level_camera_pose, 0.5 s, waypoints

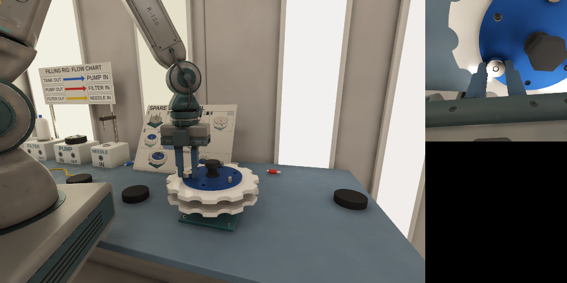R -66 190 489, 0 100 0, 98 0 -18, 24. Base. Camera 1172, -1 23 97, 100 2 0
R483548372500600500598500482024 B500500500

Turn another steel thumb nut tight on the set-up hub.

R484548372500600500596500471000
